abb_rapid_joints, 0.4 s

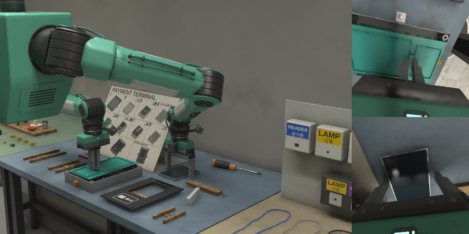R joints 72 30 -106 84 -105 65 -118, 595 -152 18, 0 0 -100, -2 -100 0, 110. L joints 52 21 -94 120 50 -94 10, 326 9 64, 0 1 -100, -100 -1 0, 10. Torso joints 784. Base. Camera -654 -1344 638, 70 68 -23, 70 -72 0
T_ROB_R: MoveAbsJ [72.2,29.7,-105.6,84.4,-104.7,64.6,-118.4], vmax, fine, tool0;
T_ROB_R: g_MoveTo 109.8;
T_ROB_L: MoveAbsJ [51.5,21.1,-93.9,120.3,49.7,-93.6,10.1], vmax, fine, tool0;
T_ROB_L: g_MoveTo 9.5;
Set_torso [784.4];
Set_base [0.0,0.0,0.0];

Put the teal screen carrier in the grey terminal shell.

T_ROB_R: MoveAbsJ [71.9,29.6,-105.6,84.1,-104.8,64.3,-118.5], vmax, fine, tool0;
T_ROB_L: MoveAbsJ [50.7,21.3,-94.8,119.0,48.3,-92.2,9.4], vmax, fine, tool0;
T_ROB_L: g_MoveTo 0.0;
